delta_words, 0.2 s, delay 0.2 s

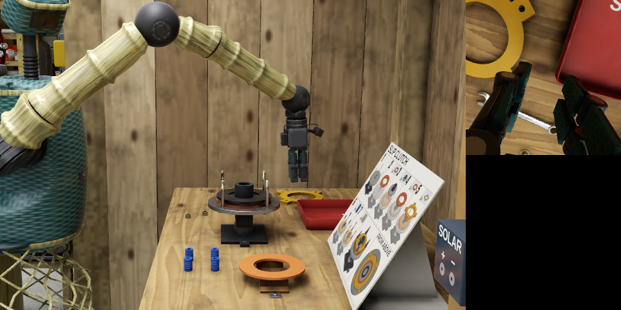R 203 403 1790, 6 100 2, 3 2 -100, 38. Base. Camera 512, 0 19 98, 100 -1 0

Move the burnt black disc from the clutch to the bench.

R left 44 up 54 near 90 tipaway 2 tipright 5 B500500500
